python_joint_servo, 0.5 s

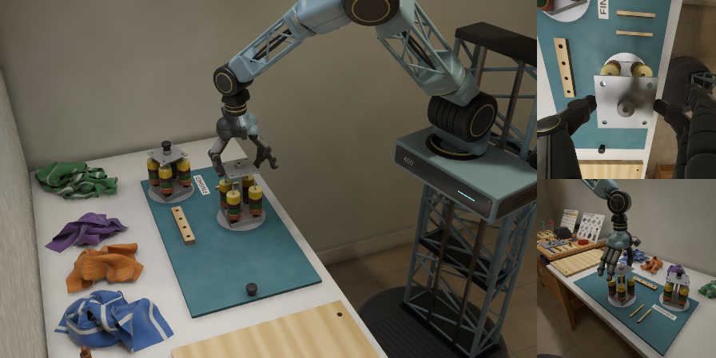R joints -1 40 -49 111 38 49 123, 538 -364 198, -3 0 -100, -98 21 3, 86, tips 0 -57 176, 30 98 176, 0 52 178, -30 95 176. Torso joints 571. Camera 1274 897 1104, -46 -70 -55, -83 55 0
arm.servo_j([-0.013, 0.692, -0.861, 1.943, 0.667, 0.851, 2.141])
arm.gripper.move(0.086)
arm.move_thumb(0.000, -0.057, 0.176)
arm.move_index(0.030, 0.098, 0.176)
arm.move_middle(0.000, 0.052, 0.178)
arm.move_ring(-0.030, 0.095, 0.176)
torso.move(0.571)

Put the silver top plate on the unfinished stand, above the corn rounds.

arm.servo_j([-0.001, 0.718, -0.837, 1.957, 0.692, 0.812, 2.124])
arm.gripper.move(0.071)
arm.move_thumb(0.000, -0.035, 0.174)
arm.move_index(0.030, 0.098, 0.175)
arm.move_middle(0.000, 0.020, 0.173)
